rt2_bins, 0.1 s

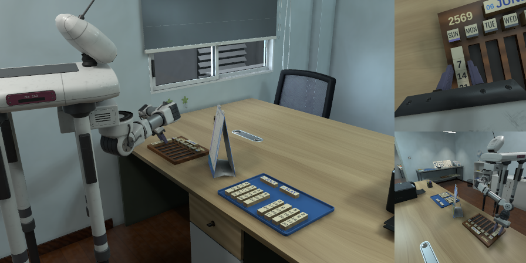R 584 608 785, 46 12 -88, 25 -97 0, 35. Base. Camera 64 -1351 1558, 33 88 -34, 93 -36 -3

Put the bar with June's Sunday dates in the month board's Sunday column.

0 128 128 128 128 128 128 188 128 128 128
